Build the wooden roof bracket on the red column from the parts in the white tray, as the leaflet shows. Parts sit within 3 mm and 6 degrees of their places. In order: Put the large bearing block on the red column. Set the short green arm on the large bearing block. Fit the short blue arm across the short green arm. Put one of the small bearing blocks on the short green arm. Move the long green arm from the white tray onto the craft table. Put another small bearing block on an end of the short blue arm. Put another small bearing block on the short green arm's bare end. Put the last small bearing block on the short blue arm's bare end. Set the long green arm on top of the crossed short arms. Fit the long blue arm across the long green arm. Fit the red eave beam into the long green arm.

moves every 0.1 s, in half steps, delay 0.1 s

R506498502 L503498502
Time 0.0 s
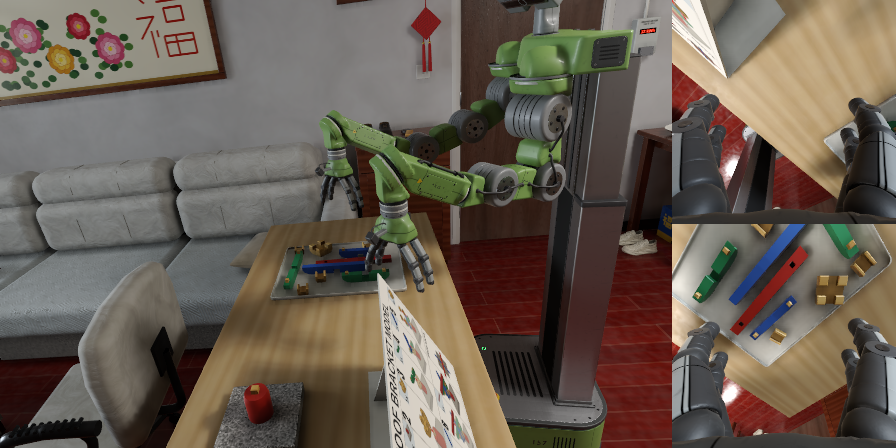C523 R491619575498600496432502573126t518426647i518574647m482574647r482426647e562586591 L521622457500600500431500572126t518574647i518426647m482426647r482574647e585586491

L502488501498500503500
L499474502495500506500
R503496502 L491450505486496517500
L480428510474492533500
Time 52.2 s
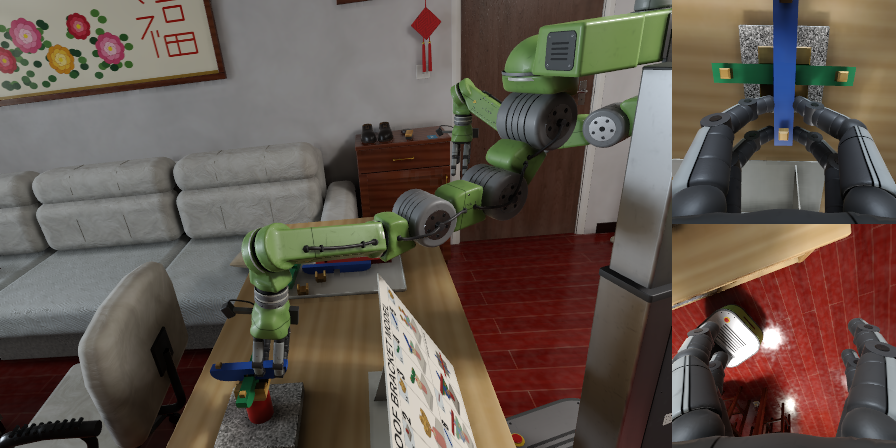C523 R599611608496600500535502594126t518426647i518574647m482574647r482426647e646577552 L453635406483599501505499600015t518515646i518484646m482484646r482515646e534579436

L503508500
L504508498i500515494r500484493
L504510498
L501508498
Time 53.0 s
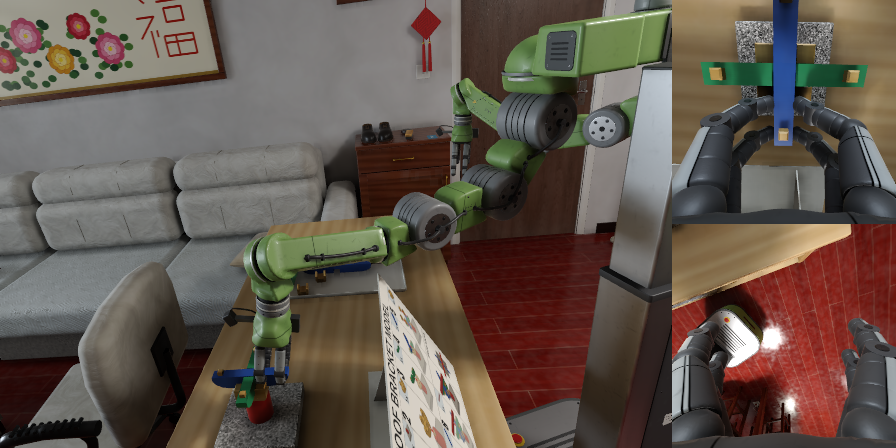C523 R599611608496600500535502594126t518426647i518574647m482574647r482426647e646577552 L453639406483599501505499600015t518515646i518484646m482484646r482515646e534581436

Lt500492497i500512496m500512495r500488495
Lt500497499i500504499m500504499r500496499
Lt500501500i500499500m500499500r500501500
Lt500501500i500499500m500499500r500501500
Lt500502500i500498500m500499500r500501500
Lt500502500i500498500m500498500r500502500
Lt500506500i500495500m500494500r500506500
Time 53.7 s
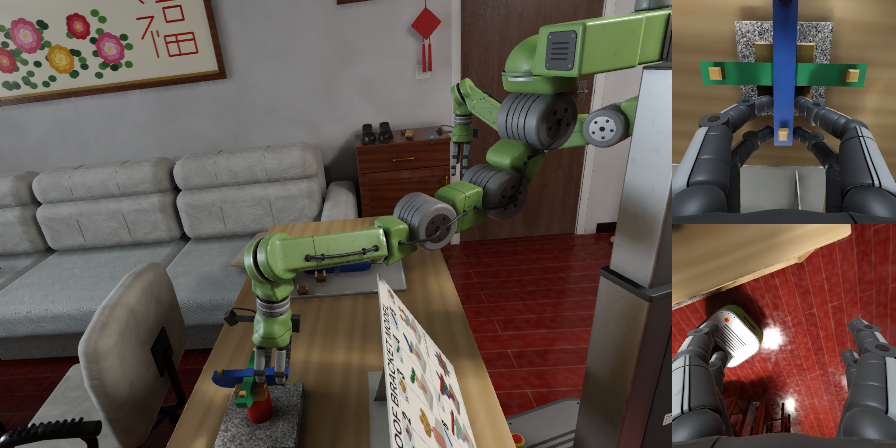C523 R599611608496600500535502594126t518426647i518574647m482574647r482426647e646577552 L453639406483599501505499600019t518517647i518482647m482482647r482517647e534581436

Lt500511500i500490500m500489500r500511500
Lt500511500i500489500m500489500r500512500
hold
hold
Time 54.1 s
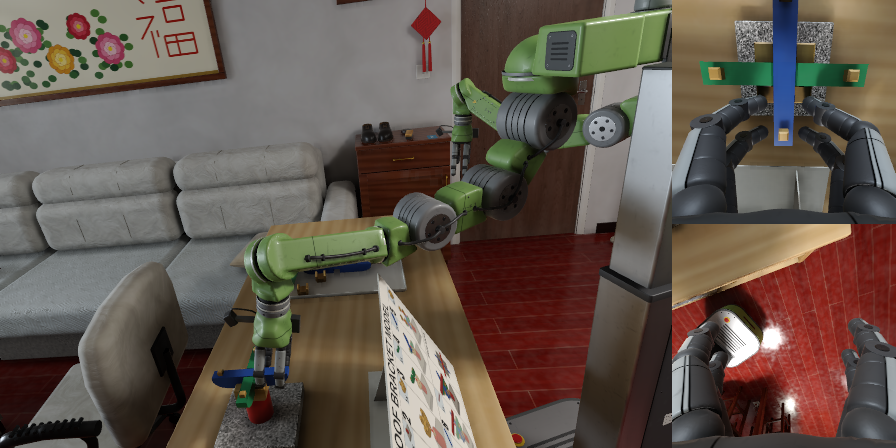C523 R599611608496600500535502594126t518426647i518574647m482574647r482426647e646577552 L453639406483599501505499600039t518528647i518473647m482473647r482527647e534581436

hold
L503496500t500501500
L504482498
L503460500
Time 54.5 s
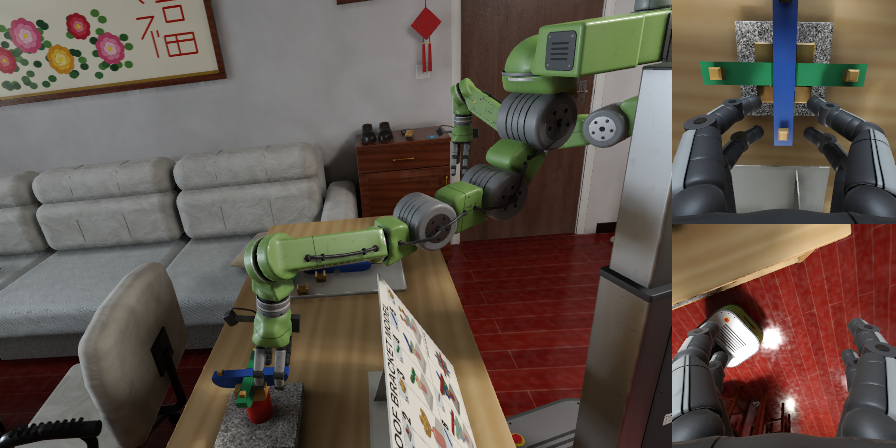C523 R599611608496600500535502594126t518426647i518574647m482574647r482426647e646577552 L453639406483599501505499600046t518531647i518469647m482469647r482531647e534581436

L502428507499500504500
L501406524498500509500
L500412558495498516500
L500436591494496523500
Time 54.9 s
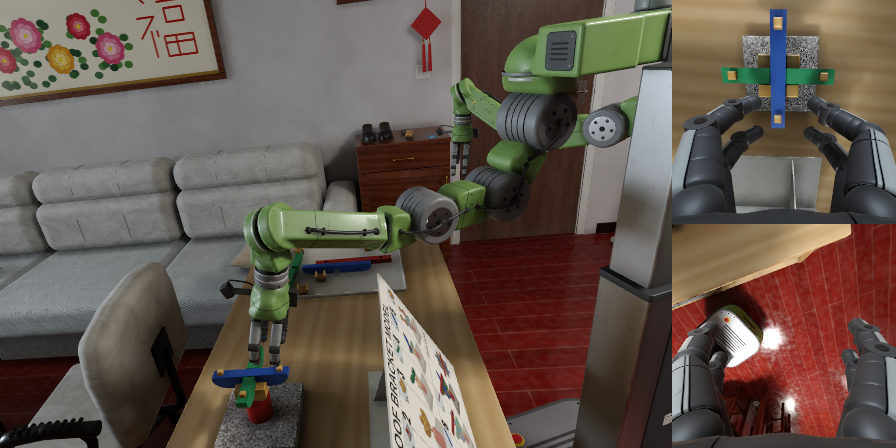C523 R599611608496600500535501594126t518426647i518574647m482574647r482426647e646577552 L452624409478598500504501600046t518531647i518469647m482469647r482531647e535579437

L502470614496496525500
L502492624499496524500
L504512625501496524500
L508520623503498522500
